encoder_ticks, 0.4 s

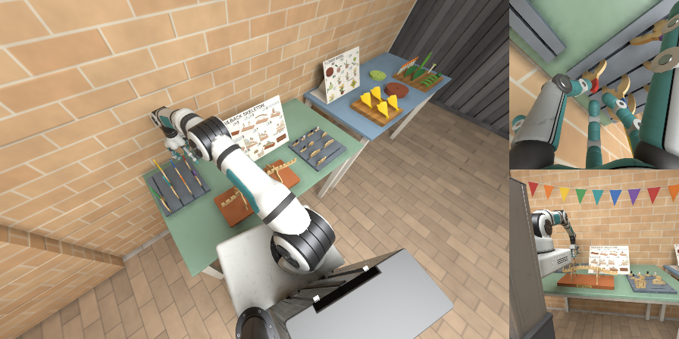R joints -20 69 48 0 63 -82, 738 255 139, 0 0 -100, -22 98 0, 23, tips 0 -19 147, 113 -36 129, 12 16 147, -12 16 147, -112 -36 130. Torso joints 759. Base. Camera 9 159 913, 51 -23 -83, -41 -91 0
1816,2828,2595,2051,2767,1110,23,0,-19,147,113,-36,129,12,16,147,-12,16,147,-112,-36,130,759,0,0,2048

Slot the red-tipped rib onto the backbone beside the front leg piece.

1814,2834,2588,2050,2769,1112,18,0,-16,147,112,-36,130,10,14,147,-9,12,147,-113,-36,129,759,0,0,2048
